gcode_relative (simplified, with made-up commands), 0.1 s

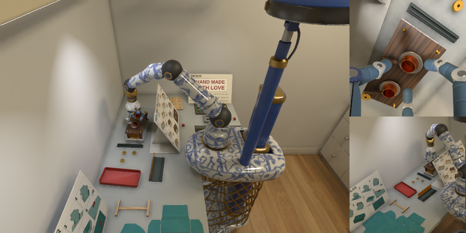R 546 -215 143, 0 0 -100, 100 -3 0, 60, tips 0 -38 146, 33 19 146, -34 19 147. Base. Camera 308 827 993, -1 -78 -62, -100 1 1

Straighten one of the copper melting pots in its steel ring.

G91 G1 X0.4 Y-0.3 Z-1.9 A0.0 B0.1 C-5.3 S60.0
